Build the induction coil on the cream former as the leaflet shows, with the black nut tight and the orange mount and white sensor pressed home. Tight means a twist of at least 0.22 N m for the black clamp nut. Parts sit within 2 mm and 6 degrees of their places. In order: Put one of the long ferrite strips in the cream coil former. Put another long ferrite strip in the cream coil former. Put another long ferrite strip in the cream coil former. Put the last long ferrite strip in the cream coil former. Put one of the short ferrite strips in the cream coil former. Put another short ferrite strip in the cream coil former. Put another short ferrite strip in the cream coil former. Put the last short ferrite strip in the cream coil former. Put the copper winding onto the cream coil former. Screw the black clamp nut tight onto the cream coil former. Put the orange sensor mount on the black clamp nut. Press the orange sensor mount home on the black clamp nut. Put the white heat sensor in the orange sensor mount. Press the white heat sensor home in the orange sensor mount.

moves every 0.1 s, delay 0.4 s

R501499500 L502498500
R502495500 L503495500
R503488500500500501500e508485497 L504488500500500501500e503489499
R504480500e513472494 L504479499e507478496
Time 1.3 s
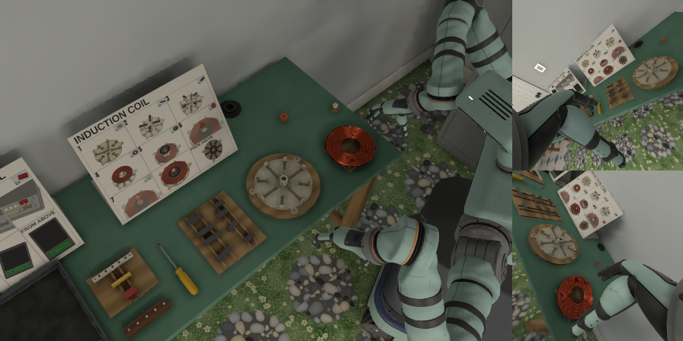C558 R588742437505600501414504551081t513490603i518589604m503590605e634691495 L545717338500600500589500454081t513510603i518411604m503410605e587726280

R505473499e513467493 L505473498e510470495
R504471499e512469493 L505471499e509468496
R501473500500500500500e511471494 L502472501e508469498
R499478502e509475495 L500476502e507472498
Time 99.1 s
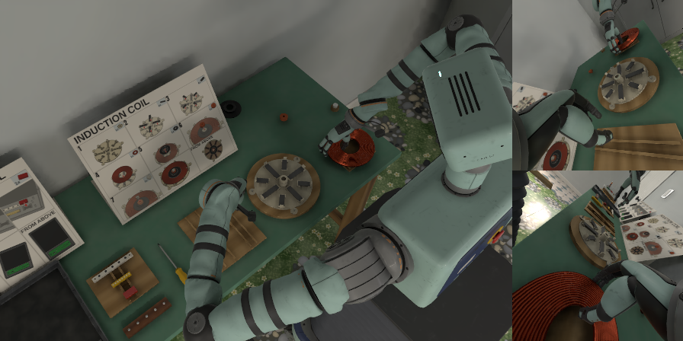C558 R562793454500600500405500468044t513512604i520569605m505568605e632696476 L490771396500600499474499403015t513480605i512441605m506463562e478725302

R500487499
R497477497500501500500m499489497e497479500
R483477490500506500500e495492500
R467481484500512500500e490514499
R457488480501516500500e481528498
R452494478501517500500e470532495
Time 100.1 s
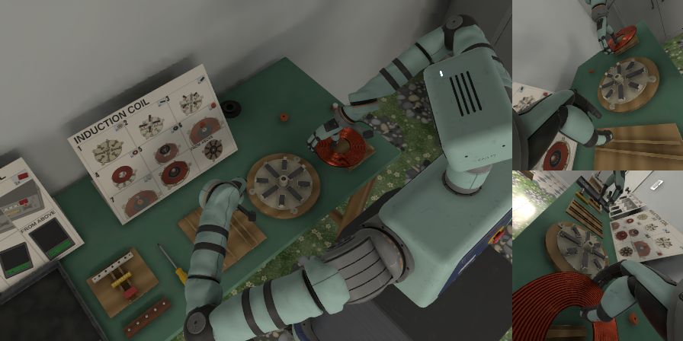C558 R546783447500600500401500487043t513510605i520566605m505566605e624701475 L490771396500600499474499403015t513480605i512441605m506463562e479725302

R455501479501517501500
R461503481501515501500
R473507487500510500500
R485510493500505500500
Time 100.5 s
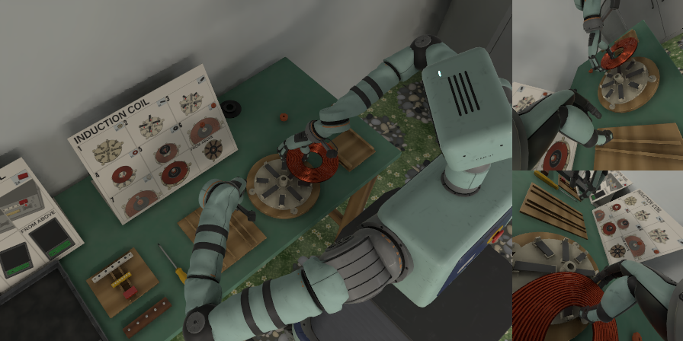C558 R526783438500600500401500511043t513510605i519566605m505566605e608709470 L490771396500600499474499403015t513480605i512441605m506463562e478725302

R495506497
R500501499501501501500
hold
R502498499500500500500
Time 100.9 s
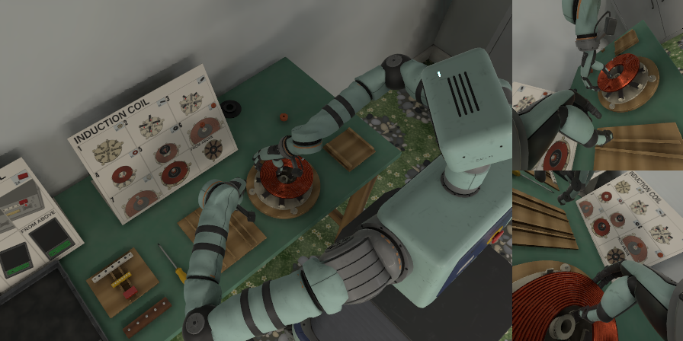C558 R508786430500600500406500533043t513510605i519566605m505566605e590716458 L489771396501600499474499403015t513480605i512441605m506463562e478725302

hold
hold
hold
hold
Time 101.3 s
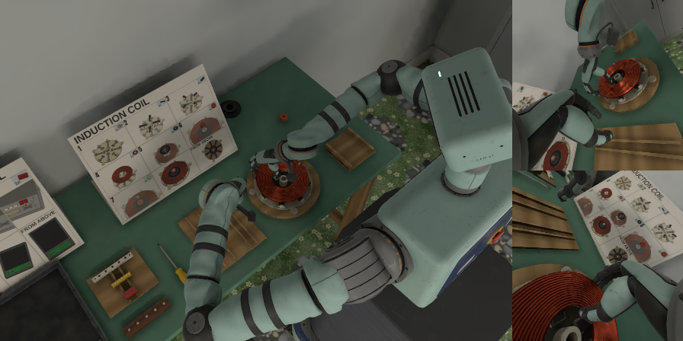C558 R507788430499600501406499535043t513510605i519566605m505566605e590716457 L490771396500600499474499403015t513480605i512441605m506463562e479725302

hold
R502497501
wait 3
R502502500499500499500
R503505500
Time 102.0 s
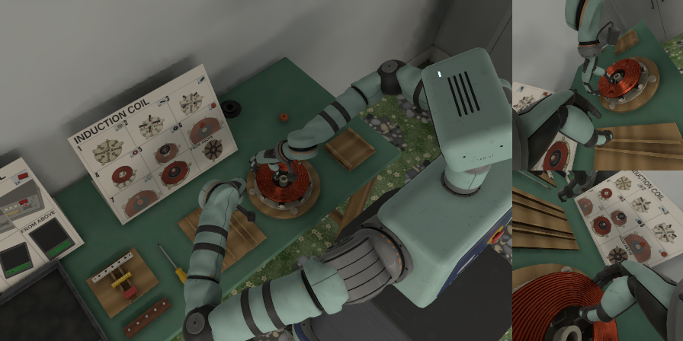C558 R507787430499600500406499535043t513510605i519566605m505566605e590716457 L490771396500600499474499403015t513480605i512441605m506463562e478725302

R503505500
R502505499
hold
R502499500
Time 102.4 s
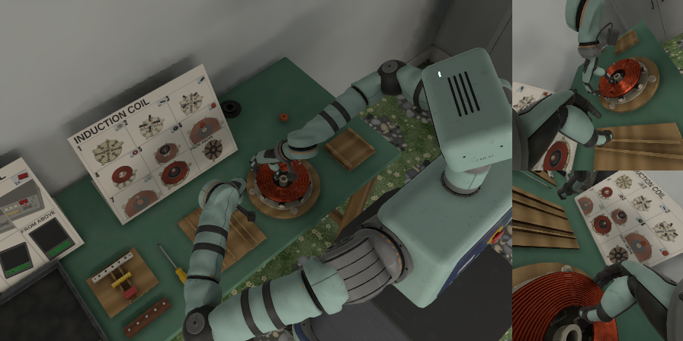C558 R508789430500600500406500535043t513510605i519566605m505566605e590717457 L490771396500600499474499403015t513480605i512441605m506463562e478725302

hold
hold
Rt500517497i500492499m500493498
Rt500506500i500497500m500497500
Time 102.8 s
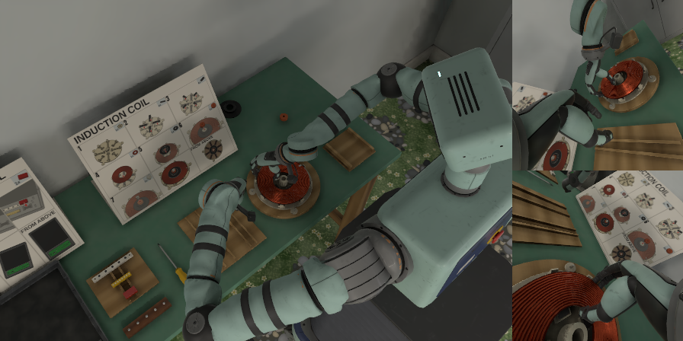C558 R508791430500600500406500535043t513510605i519566605m505566605e590718457 L490771396501600499474499403015t513480605i512441605m506463562e478725302

Rt500499500i500501500m500501500
Rt500499500m500501500
Rt500499500i500502500m500502500
Rt500498500i500503500m500502500
Rt500496500i500505500m500505500
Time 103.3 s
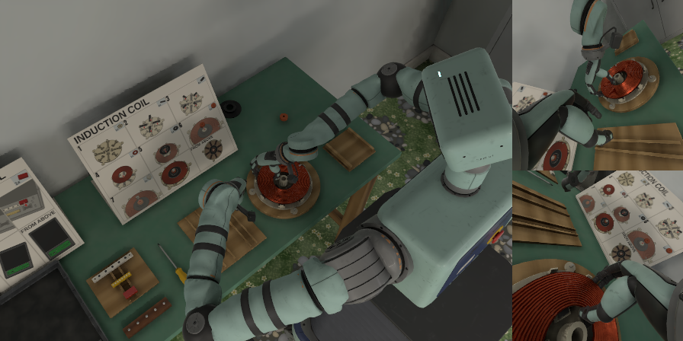C558 R508791430500600500406500535045t513509605i520567606m505567605e590718457 L490771396500600499474499403015t513480605i512441605m506463562e478725302

R501499500t500497500
hold
hold
R502497500t500501500
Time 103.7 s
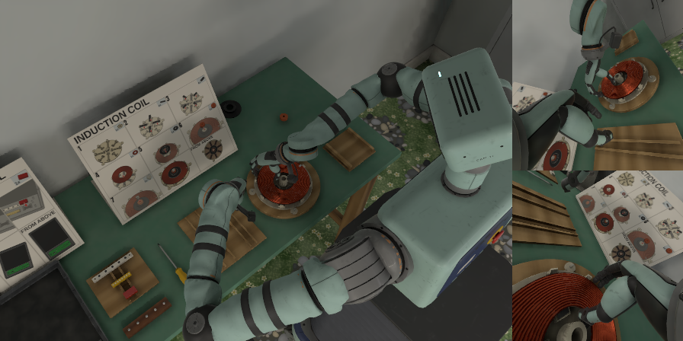C558 R508791430500600500406500535050t513507605i520570606m505569605e590718457 L490771396500600499474499403015t513480605i512441605m506463562e479725302

R502488504
R502479511500501500500
R504479526500503500500
R505485542500506500500
R506491551500507500500
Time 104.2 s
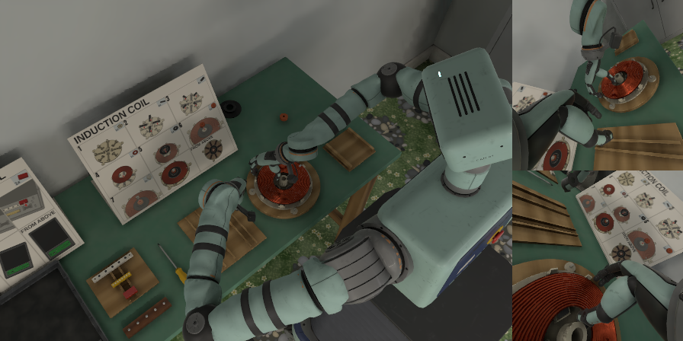C558 R508790430500600500406501535055t513505605i520573606m505572605e590718457 L490771396501600499474499403015t513480605i512441605m506463562e478725302

R506495555500507500500e516499510
R506497553500507500500
R506497549501507500500
R505497538501505500500
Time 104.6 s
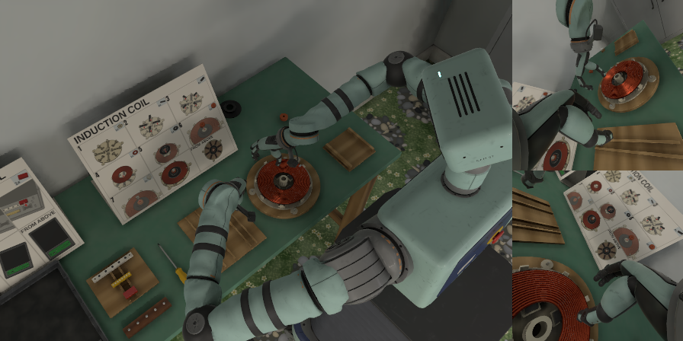C558 R509783441500600500408501539054t513506605i520573605m505572605e594712462 L490771396501600499474499403015t513480605i512441605m506463562e478725302

R503497525500503501500
R502498512500502501500
hold
R502499500
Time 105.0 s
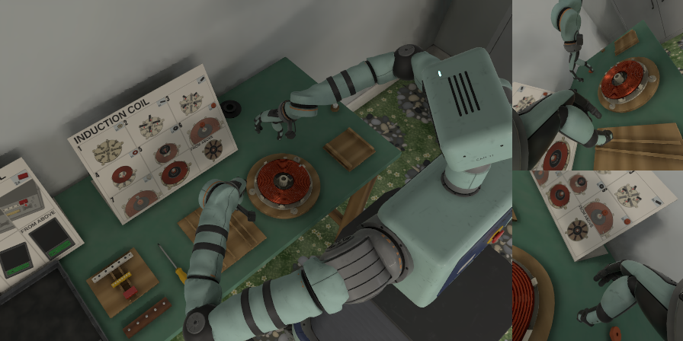C558 R511782467501600500413501549054t512506605i520573605m505572605e601711466 L490771396500600499474499403015t513480605i512441605m506463562e479725302

hold
R501498500
L501498500
R501497499
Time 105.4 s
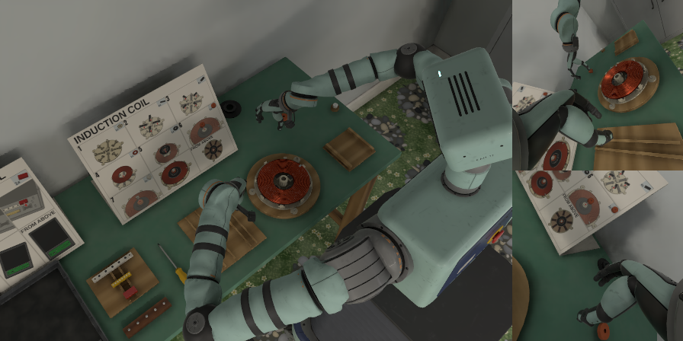C558 R512782472500600499414500551054t512506605i520573605m505572605e601711466 L490771396500600499474499403015t513480605i512441605m506463562e478725302

Re500503503 Le497502501
Re500505505 L502497500e496504501
Re500505506 Le495505501
R501497500e500504507 Le495504501
Re500506508 Le494505501
Re500507508 L501497499e493505501
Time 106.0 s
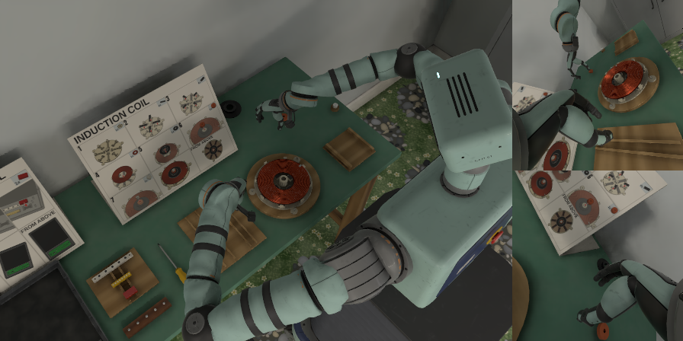C558 R512782471500600500414500551054t512506605i520573605m505572605e601712468 L490771396500600499474499403015t513480605i512441605m506463562e478725302

R501496500e500507509 Le493506501
Re500507509 Le492507502
Re500508510 Le492506502
Re499509510 Le492506502
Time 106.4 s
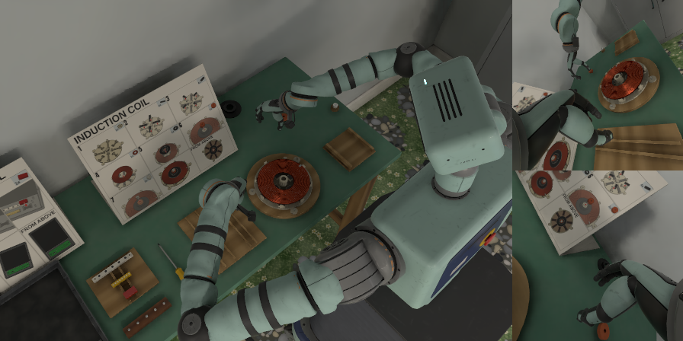C558 R512782472500600500414500551054t512506605i520573605m505572605e602714471 L490770396500600499474499403015t513480605i512441605m506463562e475727302

Re499509510 Le492506503
Re499509510 Le492506503
Re499510509 Le493506503
Re499510508 Le494505502
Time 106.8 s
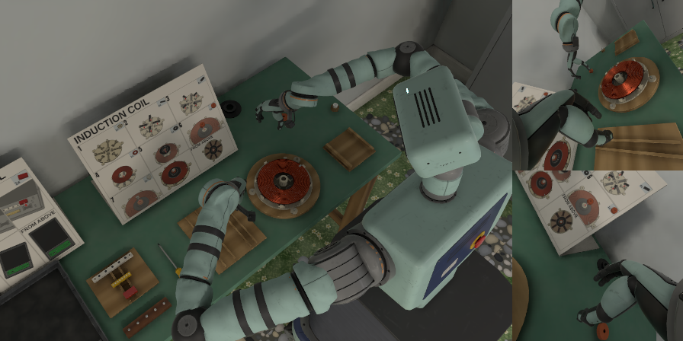C558 R511781472500600500414500551054t513506605i520573605m505572605e602717475 L490770396500600499475499403015t513480605i512441605m506463562e472730302

Re498509508 Le495505502
Re498510508 Le495505503
Re498511508 Le495505503
Re498511508 Le496505502
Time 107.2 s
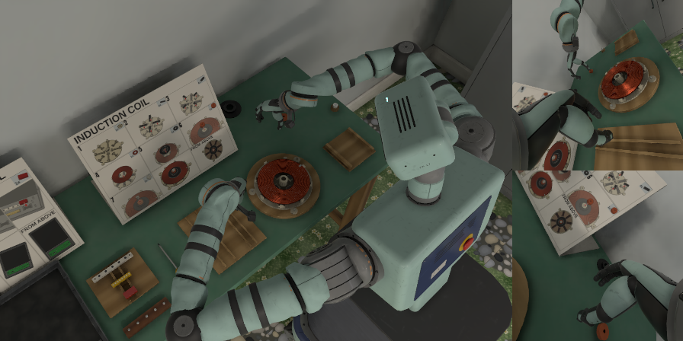C558 R511781472500600500414500551054t512506605i520573605m505572605e603721480 L489770396500600499475499403015t513480605i512441605m506463562e469731303

Re497512508 Le497505502
R502499500e497513508 L502499499e497504502
Re497514508 Le499504502
R501498500e496513507 Le500504501
